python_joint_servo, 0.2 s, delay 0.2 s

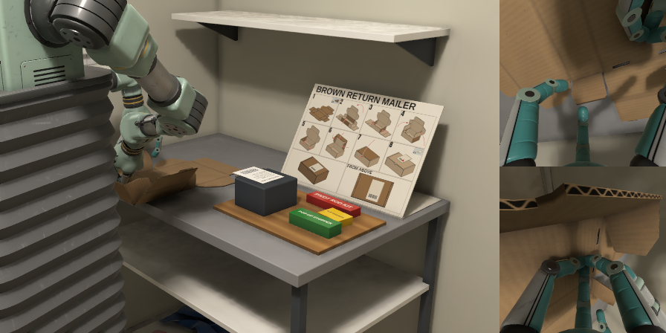R joints 52 0 -91 62 62 -39 37, 517 181 15, 27 57 -78, 63 50 59, 0, tips 0 -3 144, 5 7 147, -6 6 147. L joints 51 8 -24 45 59 -102 33, 642 200 57, 10 -8 -99, -98 15 -11, 104, tips 0 113 126, 29 -17 147, -29 -17 147. Torso joints 457. Base. Camera -701 -956 592, 82 48 -31, 51 -86 1
right.servo_j([0.911, -0.005, -1.582, 1.081, 1.084, -0.687, 0.639])
right.gripper.move(0.000)
right.move_thumb(0.000, -0.003, 0.144)
right.move_index(0.005, 0.007, 0.147)
right.move_middle(-0.006, 0.006, 0.147)
left.servo_j([0.886, 0.144, -0.417, 0.778, 1.024, -1.783, 0.580])
left.gripper.move(0.104)
left.move_thumb(0.000, 0.113, 0.126)
left.move_index(0.029, -0.017, 0.147)
left.move_middle(-0.029, -0.017, 0.147)
torso.move(0.457)
base.move(0.000, 0.000, 0.000)

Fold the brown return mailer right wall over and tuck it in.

right.servo_j([0.906, -0.013, -1.587, 1.059, 1.091, -0.680, 0.624])
right.gripper.move(0.029)
right.move_thumb(0.000, 0.017, 0.131)
right.move_index(-0.024, -0.012, 0.122)
right.move_middle(0.021, -0.012, 0.122)
left.servo_j([0.890, 0.143, -0.417, 0.771, 1.023, -1.780, 0.576])
left.gripper.move(0.095)
left.move_thumb(0.000, 0.109, 0.130)
left.move_index(0.021, -0.012, 0.147)
left.move_middle(-0.020, -0.012, 0.147)
